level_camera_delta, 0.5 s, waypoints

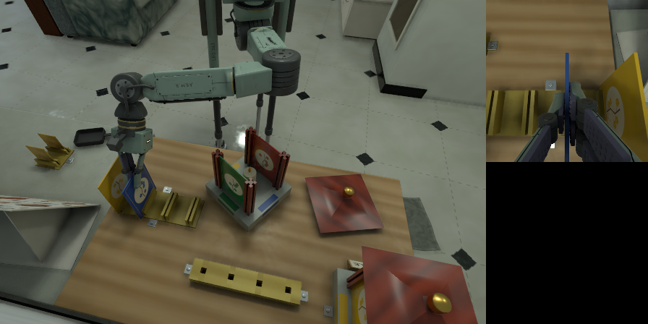R -281 591 380, -10 85 -52, -98 2 21, 3. Base. Camera 724, 2 79 61, 100 -2 0

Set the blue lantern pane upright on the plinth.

R513433500500501500497 B500500500
